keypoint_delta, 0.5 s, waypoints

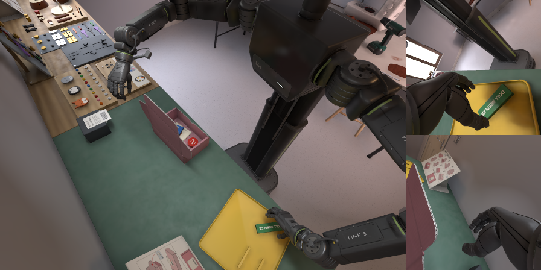R -274 547 553, -5 99 -17, -27 -17 -95, 31, tips 12 17 105, 18 61 105, 4 60 105, -10 61 102, -23 63 91. L 297 773 134, -24 97 -2, 10 0 -100, 62, tips 13 -2 105, 18 -76 106, 3 -76 105, -11 -76 102, -22 -73 92. Base. Camera 1629, 3 83 56, 100 -4 0

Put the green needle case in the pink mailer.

R499500500502501503500499495t500500500i500500499m500500500r500500500l500501500 L499556501499500511503500492t500493500i500505500m500506500r500504500l499500499 B500500500
